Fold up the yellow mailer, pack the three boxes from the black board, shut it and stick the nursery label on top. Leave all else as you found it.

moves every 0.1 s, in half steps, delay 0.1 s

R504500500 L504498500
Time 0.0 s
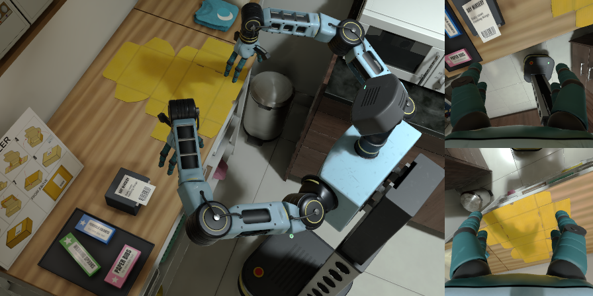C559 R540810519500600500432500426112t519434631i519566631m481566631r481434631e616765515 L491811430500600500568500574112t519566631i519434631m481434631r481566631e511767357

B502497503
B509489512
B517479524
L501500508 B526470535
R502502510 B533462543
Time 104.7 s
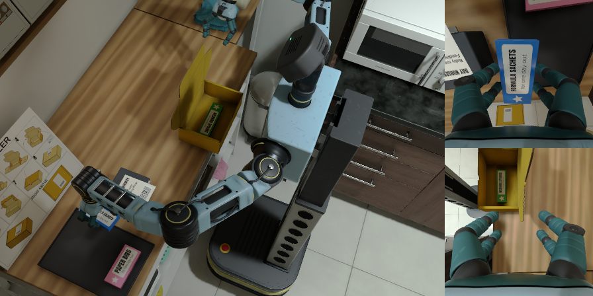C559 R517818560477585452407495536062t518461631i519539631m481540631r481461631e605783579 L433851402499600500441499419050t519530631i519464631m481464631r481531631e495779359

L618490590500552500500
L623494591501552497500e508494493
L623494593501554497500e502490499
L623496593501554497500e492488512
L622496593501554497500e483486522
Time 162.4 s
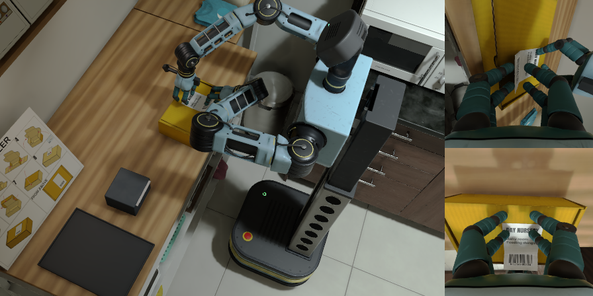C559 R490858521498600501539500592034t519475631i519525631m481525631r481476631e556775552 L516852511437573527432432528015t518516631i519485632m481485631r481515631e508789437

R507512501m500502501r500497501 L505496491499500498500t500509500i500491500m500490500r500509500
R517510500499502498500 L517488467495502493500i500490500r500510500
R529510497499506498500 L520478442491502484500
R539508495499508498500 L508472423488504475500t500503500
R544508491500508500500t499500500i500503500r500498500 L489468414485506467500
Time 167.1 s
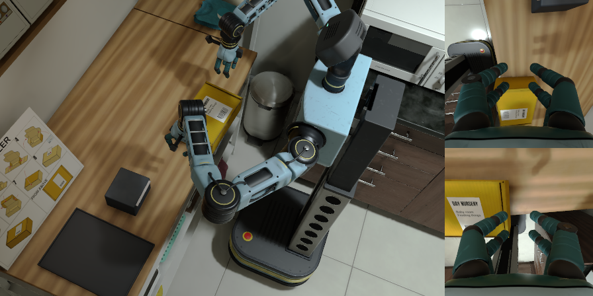C559 R527843534500600501544499590034t518475631i519525631m481525631r481475631e582762580 L490838454488599506411486543034t518525631i519475632m481475631r481525631e519781377

R493526365498504501500e416494424
R493530369
R492554389
R492574415
R495570450
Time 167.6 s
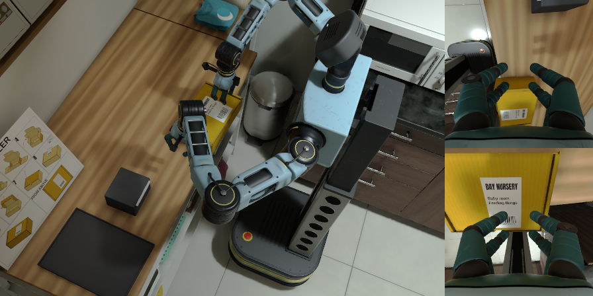C559 R524851510501600501545499589034t518475631i519525631m481525631r481475631e566764565 L490838454488599506411486543034t518525631i519475632m481475631r481525631e519781377

R499550477
R501532493
R502522499
R497514503
R490508506500498500500
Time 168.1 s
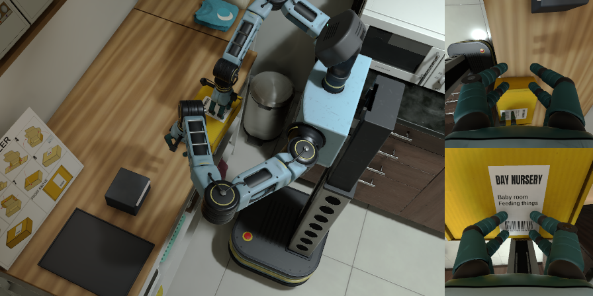C559 R524858507500600500546500589034t518476631i519525631m481525631r481475631e563767562 L490838454488599506411486543034t518525631i519475632m481475631r481525631e519781377

R479508513
R468506517500496500500t501499501i500500501
R458506523500496500500t501498501
R454508525500494500500
R452508526499494498500
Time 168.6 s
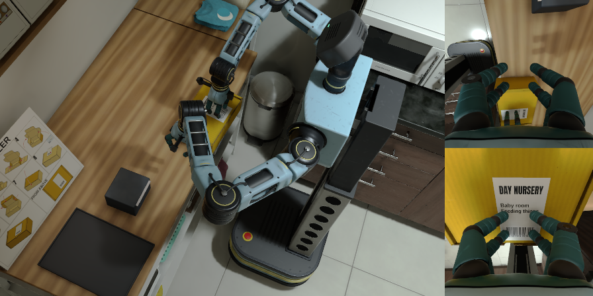C559 R518858510500600500543500590032t519476631i519524631m481525631r481475631e562769562 L490838454488599506411486543034t518525631i519475632m481475631r481525631e519781378

R452508526499494498500t500498501
R456508524500494500500i500502501
R461510522t500497501
R473510517500496500500
R481508512t501497501i500503501
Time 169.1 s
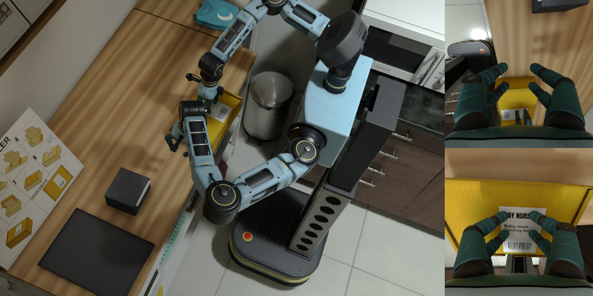C559 R510858513500600500540500592032t518475631i519524631m481525631r481475631e561772561 L490838454487599506411486543034t518525631i519475632m481475631r481525631e519781378

R489496509
R494482507
R498468505i500503501
R504452505t500501500i500501500
R515434516i500499500
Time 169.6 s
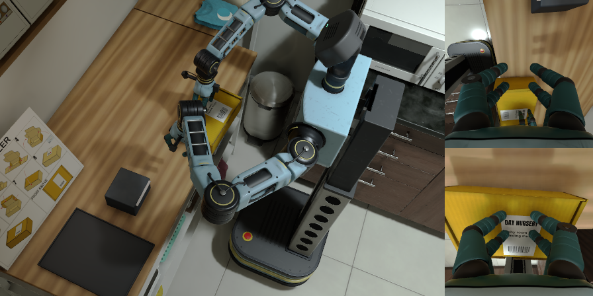C559 R508855514500600500539500592037t519473632i519526632m481525631r481475631e562771562 L489838454488599506411486543034t518525631i519475632m481475631r481525631e519781377

R525424535e533458530
R539434564
R550452588
R561470603
R566480609
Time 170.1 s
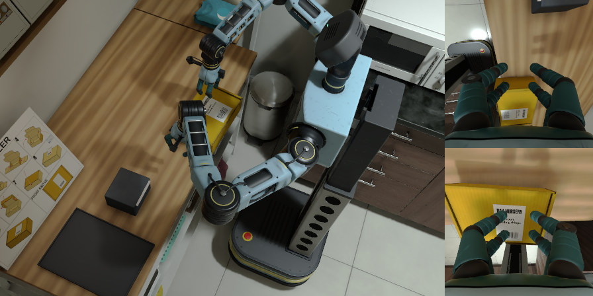C559 R514843524499600500539500592035t519474632i519525632m481525631r481475631e572764572 L490838454488599506411486543034t518525631i519475632m481475631r481525631e519781377

R568484611
R568486611e593500564
R567486609
R565486603
R550490575
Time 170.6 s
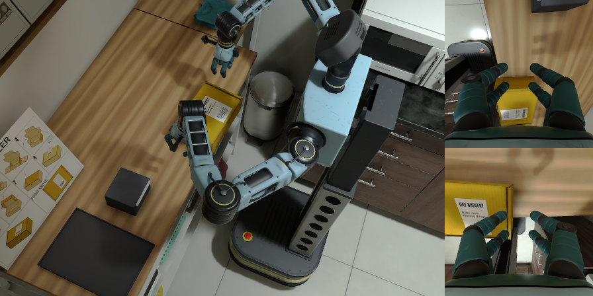C559 R527839548499600500539501592035t519474632i519525632m481525631r481475631e592764586 L490838454488599506411486543034t518525631i519475632m481475631r481525631e519781377

hold
hold
hold
hold
hold
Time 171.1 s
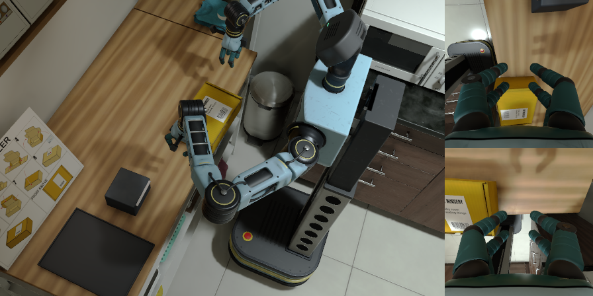C559 R531839553500600500539500592035t519474632i519525632m481525631r481475631e597765588 L490838454488599506411486543034t518525631i519475632m481475631r481525631e519781377

R522508463501502502500t500489499i500511499m500511500r500489500
R542516423502504506500t500482499i500519499m500519500r500481500
R559524390503506507500
R565526377506508509500e465478477
R565530373504508509500e447476465
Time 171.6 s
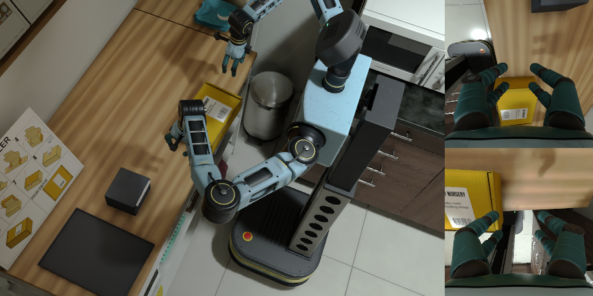C559 R537841542497600502542500591068t519458631i519541631m481541631r481459631e594763587 L490838454488599506411486543034t518525631i519475632m481475631r481525631e519781377

R561532374504508509500i500502500e432474454
R553538375502506510500e415480439
R541546376502504510500
R525556376503502512500
R511564377504502511500
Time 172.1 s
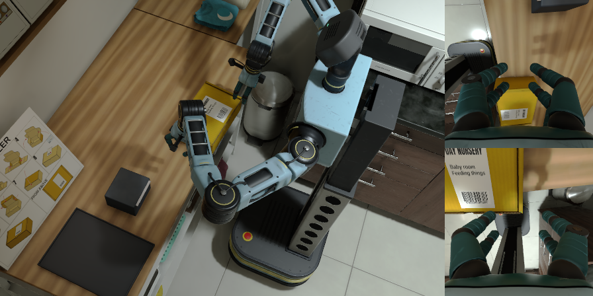C559 R546849517490599506546499589072t519456631i519544631m481544631r481456631e577759574 L490838454488599506411486543034t518525631i519475632m481475631r481525631e519781377

R497570380505500513500
R488576389503500512500
R476578408502500510500
R465574434
R461554466
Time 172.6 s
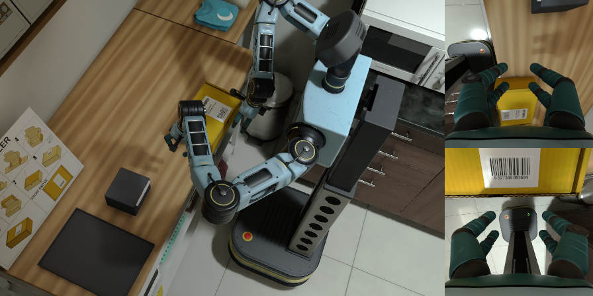C559 R543865494483598510546498589072t519456631i519544631m481544631r481456631e557768552 L490838454488599506411486543034t518525631i519475632m481475631r481525631e519781377

R461530494
R464512512499498503500
R464502519499494503500e505496513
R462500524499492503500e507492512
R457498528499492503500e509496516
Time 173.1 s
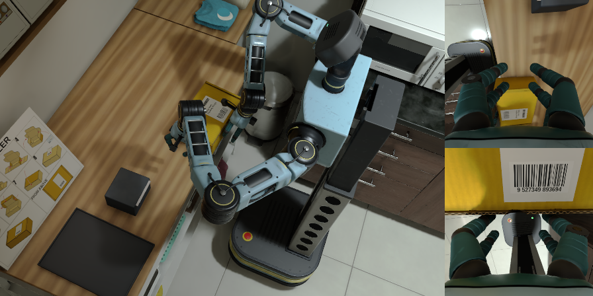C559 R536869495482598510545499589072t519456631i519544631m481544631r481456631e556770551 L490838454488599506411486543034t518525631i519475632m481475631r481525631e519781377

R454498529499492503500
R454498529500492500500
R457500528500492500500
R463500526500492500500
R471500520i500500501
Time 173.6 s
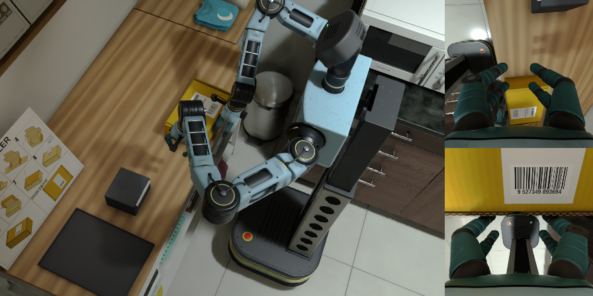C559 R526869501482598508539500592072t519456631i519544631m481544631r481456631e558771555 L490838454488599506411486543034t518525631i519475632m481475631r481525631e519781377

R484496515501494502500
R511484506t499499501
R540466503499498498500
R552438527498500494500
R547418559496500489500
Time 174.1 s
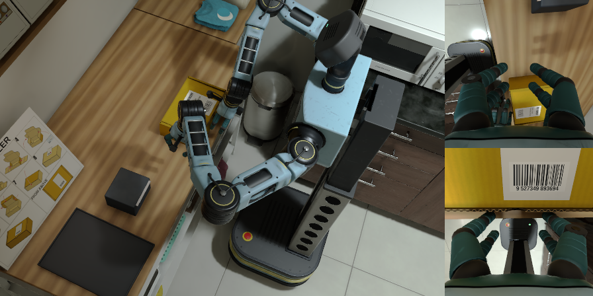C559 R527866502482598508537500593073t518455632i519544632m481544631r481456631e561768558 L490838454488599506411486543034t518525631i519475632m481475631r481525631e519781377

R536406589494500485500t500501499i500500499
R530408607493500483500
R524418620493500483500e607474595
R520430626494500485500
R517440633494500485500
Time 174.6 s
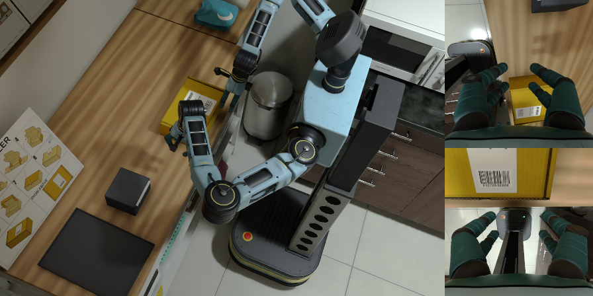C559 R534848521490599504537500593072t518456631i519544631m481544631r481456631e580760578 L490838454488599506411486543034t518525631i519475632m481475631r481525631e519781377

R515448639497500486500
R514452643497500486500
R514456637497500488500
R510468600
R508482557
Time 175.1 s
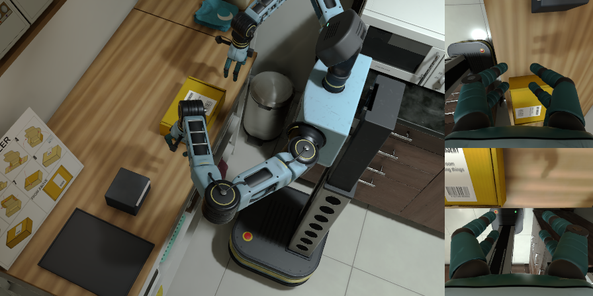C559 R536838548498600500537501593072t518456631i519544631m481544631r481456631e600764589 L490838454488599506411486543034t518525631i519475632m481475631r481525631e519781377

hold
R502498506501500497500
hold
hold
hold
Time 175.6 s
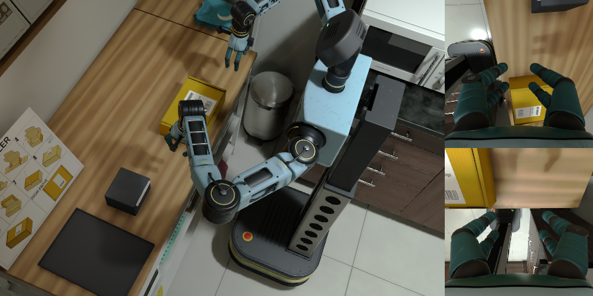C559 R537837552500600500537500593072t518456631i519544631m481544631r481456631e601765590 L490838454488599506411486543034t518525631i519475632m481475631r481525631e519781377

hold
hold
hold
hold
hold
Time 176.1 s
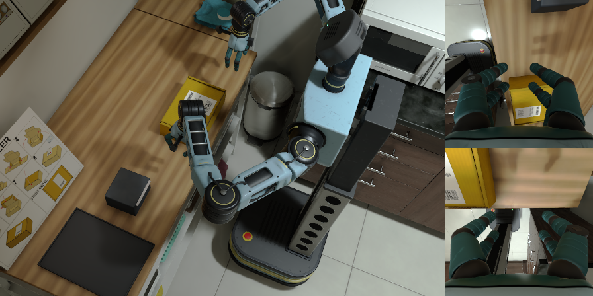C559 R537837552500600500537500593072t518456631i519544631m481544631r481456631e601765590 L490838454488599506411486543034t518525631i519475632m481475631r481525631e519781377

hold
hold
hold
hold
hold
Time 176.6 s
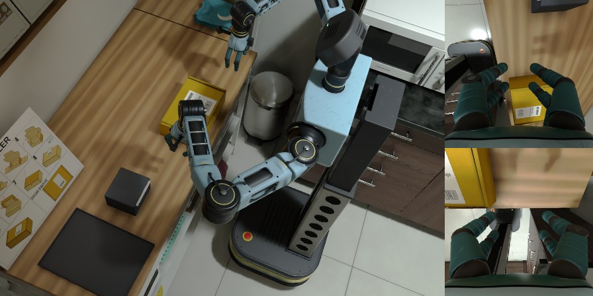C559 R537837552500600500537500593072t518456631i519544631m481544631r481456631e601765590 L490838454488599506411486543034t518525631i519475632m481475631r481525631e519781377

done
